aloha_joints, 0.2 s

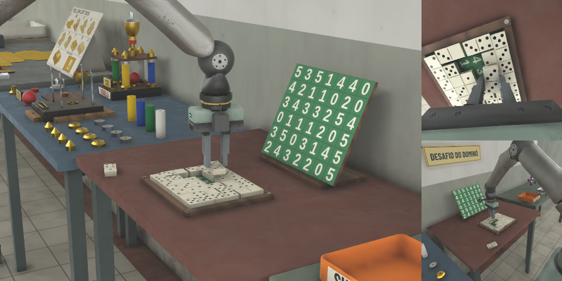R joints 14 48 -1 85 2 47 -94, 617 -158 57, 0 0 -100, 98 -21 0, 27. Torso joints 501. Base. Camera -4 -1277 475, 46 84 -28, 88 -48 0
[0.251, 0.840, -0.026, 1.476, 0.029, 0.826, -1.645, 0.24, 0.501, 0.000, 0.000, 0.000]

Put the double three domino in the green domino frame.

[0.297, 0.810, 0.025, 1.560, -0.023, 0.772, -1.821, 0.00, 0.501, 0.000, 0.000, 0.000]
